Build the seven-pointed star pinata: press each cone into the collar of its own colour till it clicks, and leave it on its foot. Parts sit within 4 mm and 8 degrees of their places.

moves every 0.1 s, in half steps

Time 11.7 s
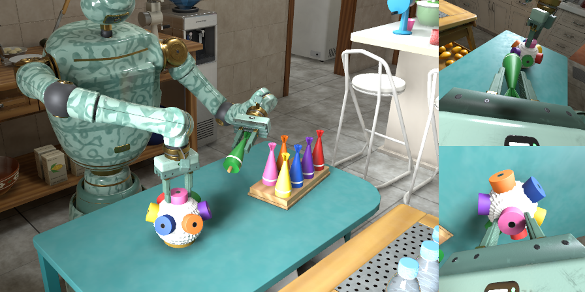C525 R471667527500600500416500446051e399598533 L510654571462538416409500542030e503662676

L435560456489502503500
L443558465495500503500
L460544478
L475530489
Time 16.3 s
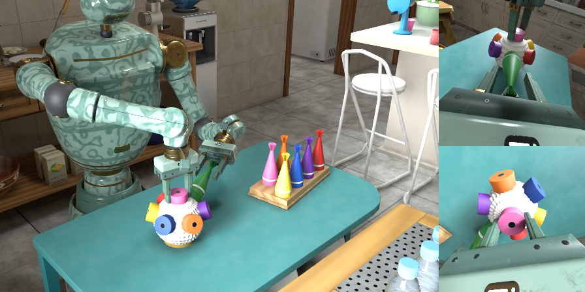C525 R471667527500600500416500445050e399598532 L486669562460535415409500542055e482676671

R499500501 L527462530505500497500e536484513
R500498500 L541446542512500495500
R500494500 L557446551521500492500
R500492500500504500500 L568454556528500487500
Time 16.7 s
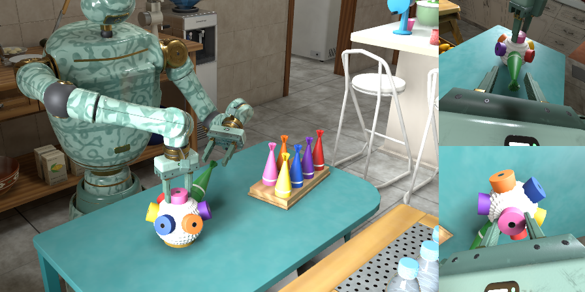C525 R471667527500600500416500446050e399598532 L494659570462544418409500542055e494669675

R499490501500520500500 L574464555532500485500e596422524
R499490501500540500500 L573472554535500485500e585420519
R499494501500564500500 L574478552536498484500e573418517
R499496501500582500500 L577480552534498482500e563416516
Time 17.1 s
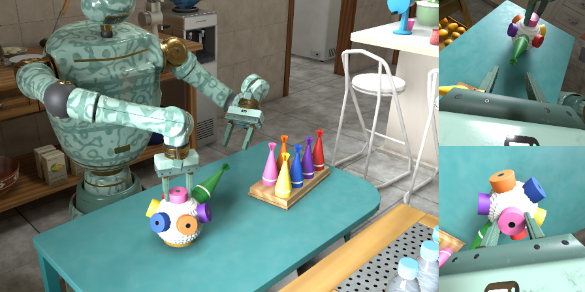C525 R471666527500600500404500472050e399598532 L510653581468566432409500542055e513652680

R499494501500590500500 L578482554533500484500e553418512
R499494501500588500500 L580484555535500485500e544424507
R499496501500574500500 L581488553536500484500
R499498501500554500500 L581490553536500484500
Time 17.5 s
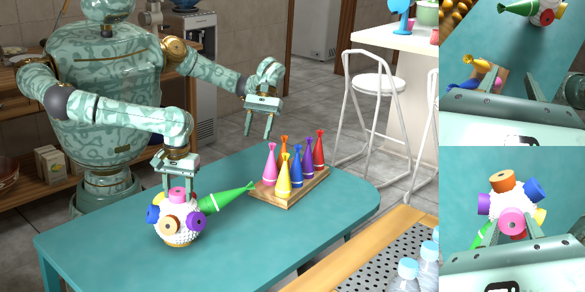C525 R471666527500600500406500534050e399599532 L527650592477584451409500542055e523636682

R499500501500528500500 L581490553533498484500
R499504501 L581490553533498484500
L581492553536500484500
L584494553536500484500
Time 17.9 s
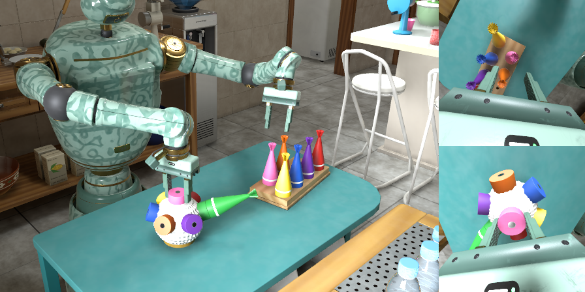C525 R471667527500600500411500545050e399600532 L545648603488596474409500542055e528624680

L587496553533498484500
R499502501500500500500 L592496556530498484500
L595500555525500487500
L595504553518500492500
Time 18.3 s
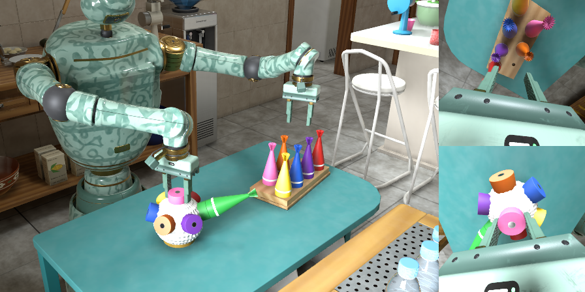C525 R471667527501600500411501545050e399600532 L565648615498600496409500542055e529617675

L591510549510500495500
L579516541
L554520527
L531520514
